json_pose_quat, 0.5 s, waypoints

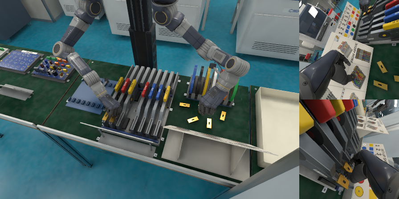R 523 32 883, 48 0 -88, 2 100 1, 7, tips 15 31 124, 16 62 125, 7 45 64, -10 43 57, -22 42 52. L 439 503 1003, 12 12 -99, -71 70 0, 17, tips 15 -24 124, 15 -69 125, 6 -43 74, -10 -40 66, -22 -39 60. Base. Camera 927 424 1716, -55 -23 -80, -29 95 -7
{"right": {"position": [0.523, 0.032, 0.883], "rotation": [0.246, 0.011, 0.969, 0.001], "gripper": 0.007, "thumb": [0.015, 0.031, 0.124], "index": [0.016, 0.062, 0.125], "middle": [0.007, 0.045, 0.064], "ring": [-0.010, 0.043, 0.057], "little": [-0.022, 0.042, 0.052]}, "left": {"position": [0.439, 0.503, 1.003], "rotation": [0.079, -0.384, 0.919, 0.033], "gripper": 0.017, "thumb": [0.015, -0.024, 0.124], "index": [0.015, -0.069, 0.125], "middle": [0.006, -0.043, 0.074], "ring": [-0.010, -0.040, 0.066], "little": [-0.022, -0.039, 0.060]}, "base": [0.000, 0.000, 0.000]}

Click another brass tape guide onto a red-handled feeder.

{"right": {"position": [0.522, 0.031, 0.875], "rotation": [0.245, 0.011, 0.970, -0.001], "gripper": 0.000, "thumb": [0.019, 0.063, 0.110], "index": [0.022, 0.030, 0.109], "middle": [0.007, 0.045, 0.063], "ring": [-0.010, 0.043, 0.056], "little": [-0.021, 0.042, 0.051]}, "left": {"gripper": 0.018, "middle": [0.006, -0.043, 0.073], "little": [-0.021, -0.040, 0.059]}}
